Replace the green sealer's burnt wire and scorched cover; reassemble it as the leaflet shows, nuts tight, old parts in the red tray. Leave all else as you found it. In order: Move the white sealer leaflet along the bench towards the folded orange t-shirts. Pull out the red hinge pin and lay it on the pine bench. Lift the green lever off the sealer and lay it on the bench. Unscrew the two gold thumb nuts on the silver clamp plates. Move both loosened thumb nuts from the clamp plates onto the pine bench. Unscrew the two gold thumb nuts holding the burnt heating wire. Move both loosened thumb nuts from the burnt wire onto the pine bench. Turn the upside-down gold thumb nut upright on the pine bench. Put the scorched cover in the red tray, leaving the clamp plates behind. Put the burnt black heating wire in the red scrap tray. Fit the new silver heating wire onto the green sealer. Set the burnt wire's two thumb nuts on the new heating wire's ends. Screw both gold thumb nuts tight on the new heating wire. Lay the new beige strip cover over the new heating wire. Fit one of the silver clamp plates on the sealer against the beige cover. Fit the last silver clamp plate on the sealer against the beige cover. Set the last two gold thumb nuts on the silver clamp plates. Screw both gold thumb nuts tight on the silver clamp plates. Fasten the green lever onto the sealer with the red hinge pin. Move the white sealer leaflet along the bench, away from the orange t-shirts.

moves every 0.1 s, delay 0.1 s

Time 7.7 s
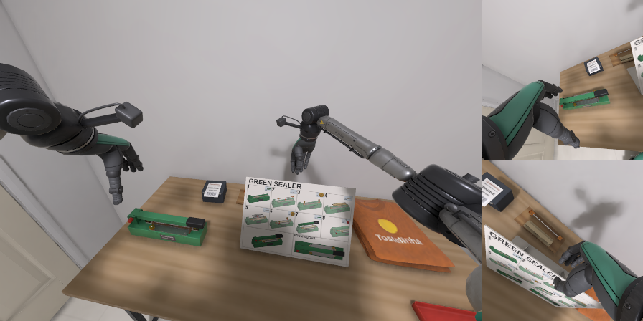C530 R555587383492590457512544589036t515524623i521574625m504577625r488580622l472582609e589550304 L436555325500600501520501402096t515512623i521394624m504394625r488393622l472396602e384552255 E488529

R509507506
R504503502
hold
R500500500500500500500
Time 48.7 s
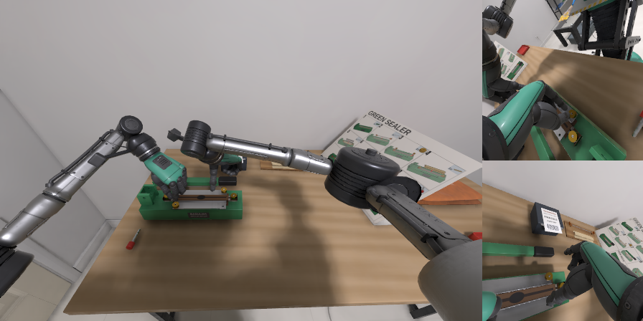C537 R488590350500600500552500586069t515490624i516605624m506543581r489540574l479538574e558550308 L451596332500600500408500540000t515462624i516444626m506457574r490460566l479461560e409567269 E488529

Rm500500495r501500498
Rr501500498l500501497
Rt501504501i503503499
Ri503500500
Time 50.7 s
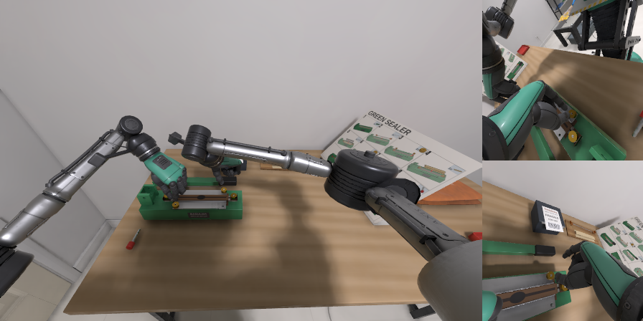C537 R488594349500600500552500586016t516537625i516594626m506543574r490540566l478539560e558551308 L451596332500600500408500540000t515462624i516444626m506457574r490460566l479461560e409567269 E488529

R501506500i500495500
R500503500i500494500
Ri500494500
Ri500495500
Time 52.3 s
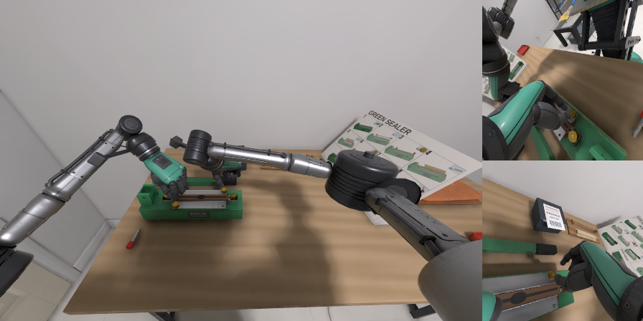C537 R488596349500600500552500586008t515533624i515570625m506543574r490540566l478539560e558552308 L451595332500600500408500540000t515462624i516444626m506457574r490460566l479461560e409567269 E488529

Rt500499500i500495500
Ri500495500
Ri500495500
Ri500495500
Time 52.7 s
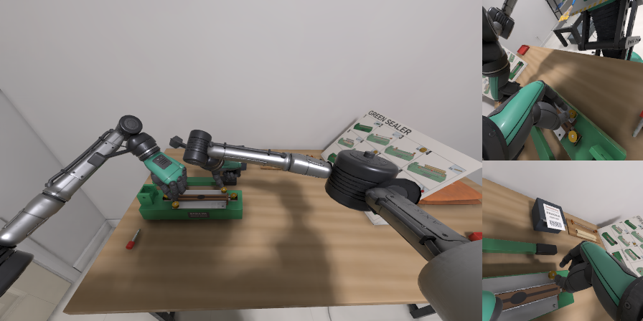C537 R488596349500600500552500586007t515532624i516565626m506543574r490540566l478539560e558552308 L451595332500600500408500540000t515462624i516444626m506457574r490460566l479461560e409567269 E488529

Ri500495500
Ri500495500
Ri500498500
Rt501506499i501495499m500500499r500500499l500500499
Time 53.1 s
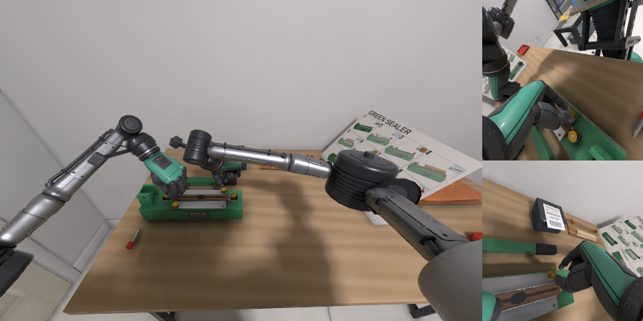C537 R488596349500600500552500586004t515532624i516559626m506543574r490540566l478539560e558552308 L451595332500600500408500540000t515462624i516444626m506457574r490460566l479461560e409567269 E488529

Rt500501500i500498500m500501500r500500501l501500500
Rt500504500i500498500m500500501r500500501
Rt500499500m500500501
hold
R500501499t500503499i500496499r500500499 L500501500
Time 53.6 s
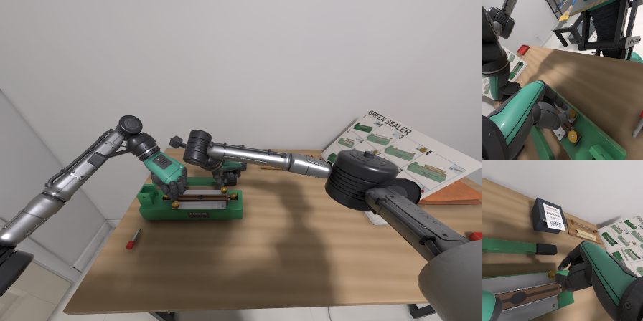C537 R488596349500600500552500586000t515535624i516556626m506543575r490540567l479539560e558552308 L451595332500600500408500540000t515462624i516444626m506457574r490460566l479461560e409567269 E488529

R500502499t501516495i503484494m500500497r500500497l500500498 L500502500501500499500
R500503500500501500500t503530487i506471485l500500497 L500503500
R500503500t499496501i499505501m500500501r500500501l500500501 L500503499
R500503499t500498501i499502501m500500501r500500501l500500501 L500504499
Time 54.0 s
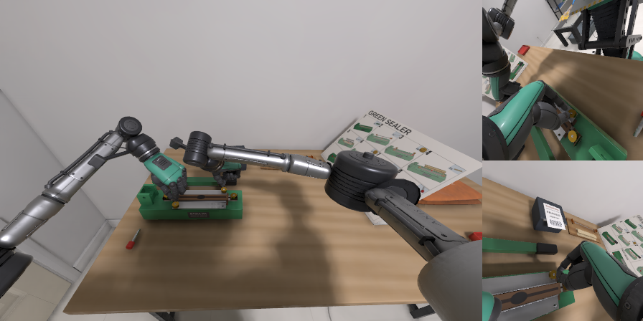C537 R488597349500600500552500585000t515541622i517550624m506544572r490540564l479539558e558552308 L451596333501600501408500540000t515462624i516444626m506457574r490460566l479461560e409567268 E488529

R500503499i500502501m500500499r500500499l500500499 L500504500
R500503500t501499500i500502500m500500501r500500501l500500501 L500503500
R500503500t500499501i499504501m500500501r500500501l500500501 L500503500
R500503500i499503501 L500503500
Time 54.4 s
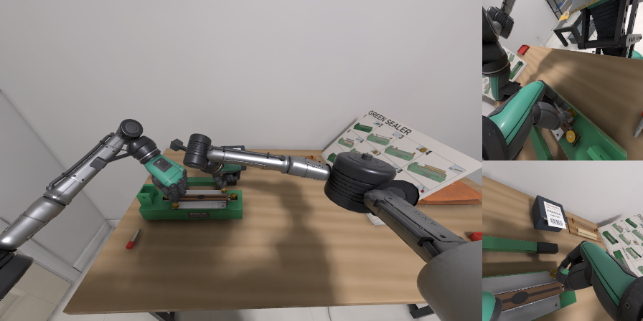C537 R488598349500600500553500585000t515538623i517553625m506543573r490540565l479539559e558553307 L451598332501600501408500540000t515462624i516444626m506457574r490460566l479461560e409568268 E488529

R500503500t500500501 L500503500
R500503500 L501503500
R500503499 L500503500
R500503499 L500503499500501500500
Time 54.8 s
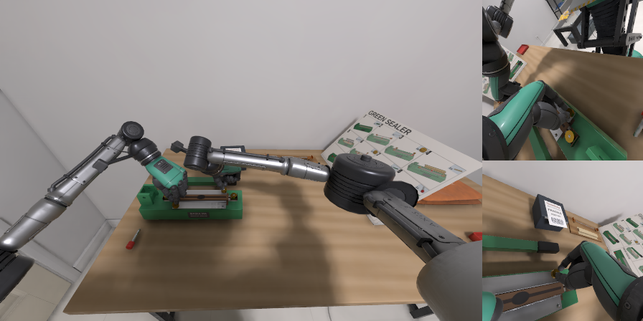C537 R488600349500600500553500585000t515538624i516556626m506543574r490540566l479539560e558553307 L451600333501600501408500540000t515462624i516444626m506457574r490460566l479461560e409568268 E488529

R500503499 L500503499
R500505500 L500505500
R500508500500499500500 L500507500500498500500
R500506500500480500500 L500506500500480500500e487508485
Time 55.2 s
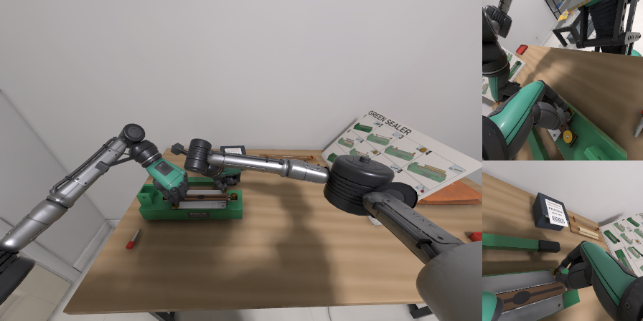C537 R488601349500600500552500585000t515538624i516556626m506543574r490540566l479539560e558554307 L451601333501600501408500540000t515462624i516445626m506457574r490460566l479461560e409569268 E488529

R500505500499456500500 L500505500500456500500e474515468
R500505500499442500500 L499504500499442500500i499498500
R500505499499438500500i500501500e551492490 L499504500499438499500
R501506499499439501500e545492488 L499504500500439499500i499497500
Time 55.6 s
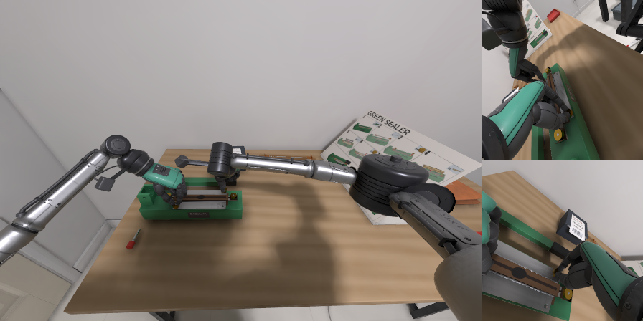C537 R488602350501600501494499600000t515538625i516555626m506543574r490540566l479539560e570553306 L451602333500600500402500480000t515462624i516445625m506457574r490460566l479461560e401574258 E488529

R501506498499441501500e535492489 L499504499500442499500
R501505499499446501500e523492492 L500504499500446499500t500498500i500501500
R501505499499451501500e511494496 L500504500500451499500t502490497i502510497m500500498r500500498l500500498
R501505500499454500500 L500504500500454500500t503480492i504520491m500500497r500500497
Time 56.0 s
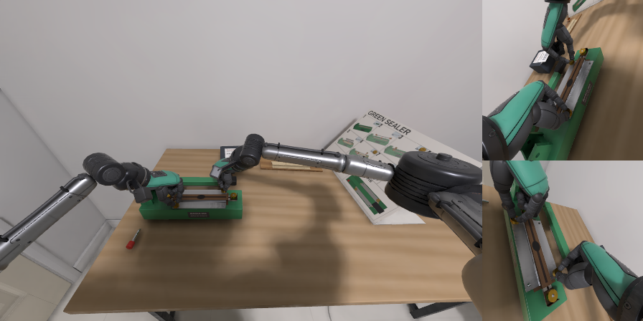C537 R488602350500600500424500565000t515538624i516556626m506544574r490540566l479539560e585548303 L451602333501600501447501415000t514461624i516444625m506457574r490460566l479461560e394577245 E488529

R501505500500455500500 L500504500499455500500t504476489i505524488m500500497l501500497
R500505500500454500500 L500504500499454500500t503481492i504520491m500500497r500500497
R500505499499452500500t499499500 L500504499499452500500t502485494i503516493m500500497r500500497l501499497
R501506499499446500500i500499500 L500504499499447500500t502487495i502513495m500500497r500500497
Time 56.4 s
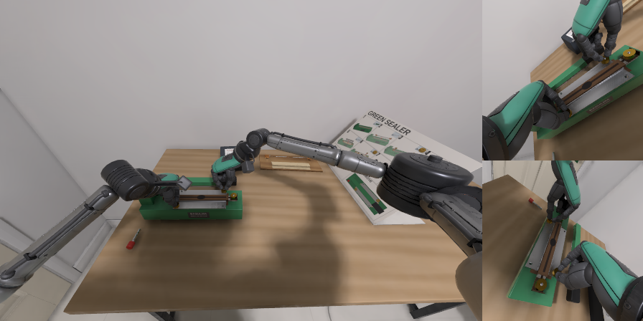C537 R488602350500600501400500505000t515538624i516556626m506544574r490540566l479539560e582550303 L451602333501600501509501400000t514461624i516444625m506456571r490460563l479461557e399582246 E488529

R501504499499446500500 L500503499499447500500t502490497i502511496m500500497r500500497l500500498
R501501499499465500500 L500499499499465500500t502492497i502510496m500500497r500500497l500500498
R501498499499492499500t500499500e492495503 L500496499499491500500t501492497i501509497m500500497l500500498
R501497499500524499500 L501496499499524500500t501493497i501508497m500500497r500499497l500499498
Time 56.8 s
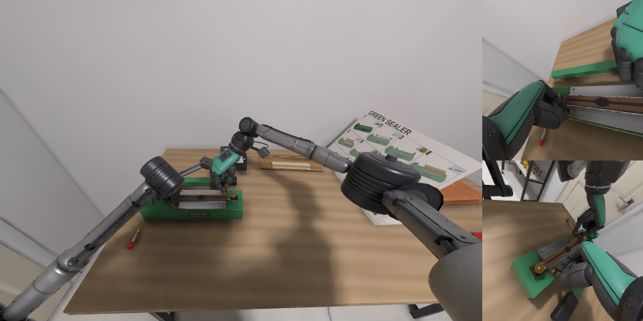C537 R488602349499600500414500450000t515538624i516556626m506544574r490540566l479539560e567552306 L451602332501600501562500422000t515461624i516444625m506456567r491460559l479460554e412587254 E488529

R501498499500547499500 L501496499500547501500t501492497i501509497m500500497l500499498
R501498498500553500500i500499499 L500498498500553501500t500504501i500497501m500500506r500500506l500501505
R500499499500549501500t500501500e533487490 L500499499500550500500
R500500500501546501500 L500500500500547499500m500500506
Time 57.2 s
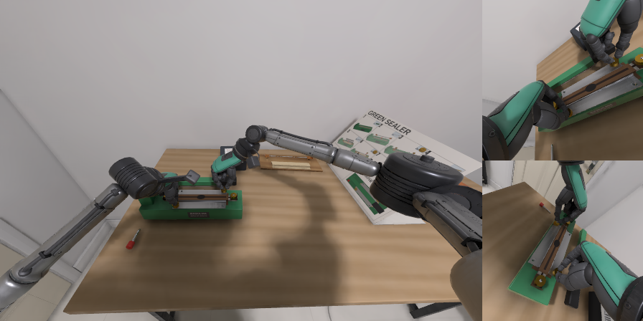C537 R488601349501600500400501508000t515537624i516555625m506544574r490540566l479539560e580550304 L451601333499600500506500400000t515460623i517446625m507457568r491460561l479460555e402584248 E488529

R500500500500545500500e513495495 L499500500501545499500
R499500499500545500500i500501501 L499499500501544499500m500500503r499500502l500500502
R499500499500547500500 L499499500500547499500
R500499500501550500500 L499499500500550499500
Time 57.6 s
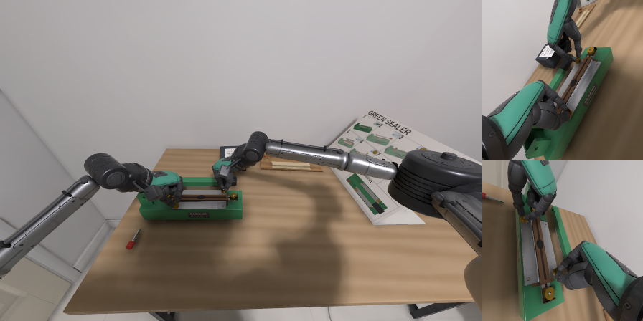C537 R488601349500600499431501573000t515538624i516556626m506544574r490540566l479539560e585547302 L451601333499600500438500422000t515462624i517445625m507457573r490460565l479461559e395577245 E488529

R499500501501554499500 L499500501500554499500r500500501
R499500501500559499500 L500500501500558500500
R499500500500562499500 L500499501500561500500
R500500500500562499500e445508510 L500499500500562500500
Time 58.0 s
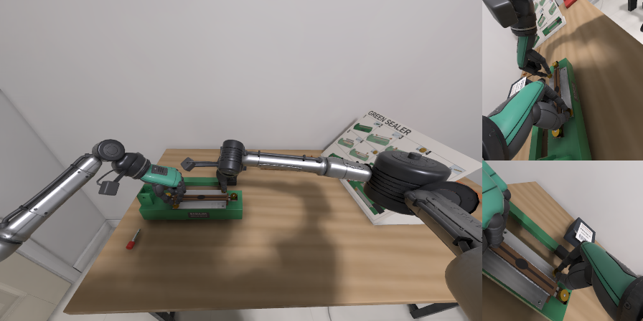C537 R488601349499600500495500600000t515538624i516556626m506544574r490540566l479539560e576550305 L451601333500600501402500481000t515462624i517445625m506456574r490460566l478461559e398574253 E488529

R500501499501553498500 L500500500499553500500
R500504499500531498500 L501504500499531500500
R500506499500502499500 L501506500500501500500
R501505499499470499500 L500506499500469500500i499499501
